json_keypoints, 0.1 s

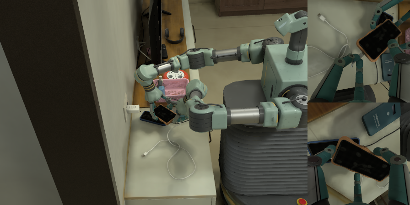R 582 -180 81, -31 8 -95, -54 81 25, 97, tips 0 -68 147, 45 23 147, -47 21 147. L 505 -72 114, 40 -17 -90, 41 -84 35, 48, tips 0 83 146, 6 -2 146, -7 -2 145. Base. Camera 507 1217 1280, 6 -77 -63, -100 -2 -7
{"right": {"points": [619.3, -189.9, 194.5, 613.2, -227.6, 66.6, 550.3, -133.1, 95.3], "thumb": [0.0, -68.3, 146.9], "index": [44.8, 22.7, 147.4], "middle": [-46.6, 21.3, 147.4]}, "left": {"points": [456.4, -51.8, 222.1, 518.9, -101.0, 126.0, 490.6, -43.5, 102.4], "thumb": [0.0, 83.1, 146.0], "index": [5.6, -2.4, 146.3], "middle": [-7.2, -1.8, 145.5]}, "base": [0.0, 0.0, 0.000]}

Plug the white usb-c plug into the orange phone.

{"right": {"points": [618.7, -186.5, 196.0, 608.0, -216.4, 69.5, 553.1, -134.4, 96.0], "thumb": [0.0, -51.2, 148.6], "index": [23.0, 15.4, 143.9], "middle": [-24.1, 15.0, 144.7]}, "left": {"points": [457.9, -53.8, 221.4, 521.9, -106.1, 126.9, 491.7, -44.2, 100.9], "thumb": [0.0, 84.1, 146.0], "index": [-11.4, 1.6, 135.3], "middle": [7.8, 6.2, 136.5]}, "base": [-0.1, 0.0, 0.000]}
